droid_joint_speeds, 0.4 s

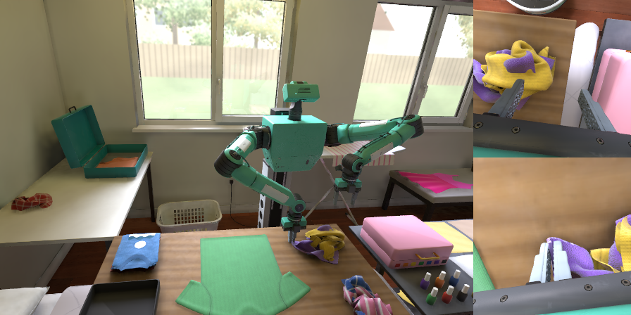R joints 93 32 -124 114 -103 59 -94, 474 -134 816, 1 1 -100, 2 100 1, 6. L joints 116 33 -120 121 102 -67 72, 465 118 1002, -1 0 -100, 15 99 0, 77. Torso joints 654. Base. Camera 1418 -638 1646, -91 20 -37, 20 98 4

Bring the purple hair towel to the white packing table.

[0.15, 0.22, 0.00, 0.16, 0.07, 0.07, -0.11, 1.00, 0.00, 0.00, 0.00, 0.00, 0.00, 0.00, 0.00, 0.30, 0.000, 0.000, 0.000, 0.000]
